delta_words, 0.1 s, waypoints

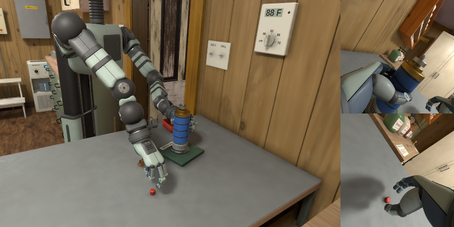R -29 421 544, 0 100 0, 65 0 -76, 40, tips 13 13 104, 20 65 105, 5 66 105, -8 34 55. L 58 345 768, -18 3 -98, -98 1 18, 52, tips 13 -7 105, 17 -71 105, 3 -71 105, -10 -70 102. Base. Camera 470, 2 37 93, 100 -4 0

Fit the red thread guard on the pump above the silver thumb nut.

R left 4 down 9 near 9 ccw 1t500500500i500501500m500501500r500500499 L away 1 tipaway 0 close 14t501482498i500510499m500506499r499503500 B500500500
